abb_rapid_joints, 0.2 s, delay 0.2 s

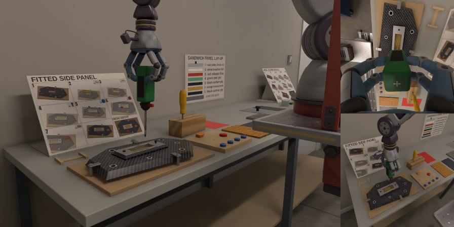R joints -36 25 111 1 44 27, 610 299 253, 0 2 -100, 99 13 0, 36, tips 18 -26 130, 18 26 130, -18 26 131, -18 -25 130. Torso joints 544. Camera -37 820 311, 71 -68 -18, -69 -72 0
MoveAbsJ [-35.7,24.6,110.7,1.2,44.1,27.2], vmax, fine, tool0;
g_MoveTo 35.5;
Set_thumb [18.2,-26.0,130.3];
Set_index [18.4,25.6,130.3];
Set_middle [-18.4,25.9,130.6];
Set_ring [-18.4,-25.4,130.4];
Set_torso [543.6];

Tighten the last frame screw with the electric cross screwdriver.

MoveAbsJ [-31.7,22.9,114.9,1.0,41.9,23.4], vmax, fine, tool0;
g_MoveTo 20.5;
Set_thumb [18.5,-3.8,116.7];
Set_index [18.4,-8.2,107.4];
Set_middle [-18.4,-8.0,107.6];
Set_ring [-18.4,8.3,107.7];
